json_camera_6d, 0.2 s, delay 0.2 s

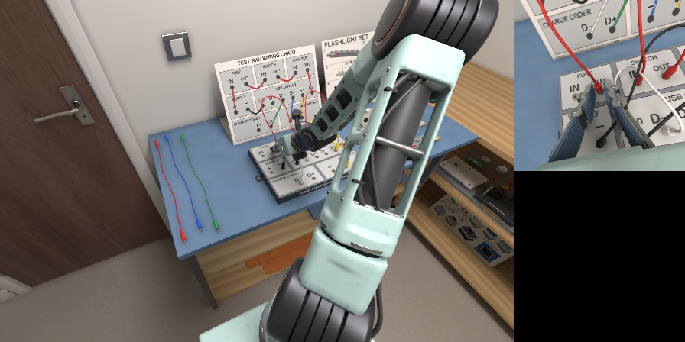R 74 -81 895, -28 3 96, 91 -32 28, 19. Base. Camera 683, 0 -66 -75
{"arm": {"position": [0.074, -0.081, 0.895], "rotation": [-0.316, -0.947, -0.064, 0.905, -0.321, 0.278], "gripper": 0.019}, "base": [0.000, 0.000, 0.000]}

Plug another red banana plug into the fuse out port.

{"arm": {"position": [0.074, -0.082, 0.895], "rotation": [-0.327, -0.945, -0.029, 0.905, -0.322, 0.278], "gripper": 0.019}, "base": [0.000, 0.000, 0.000]}
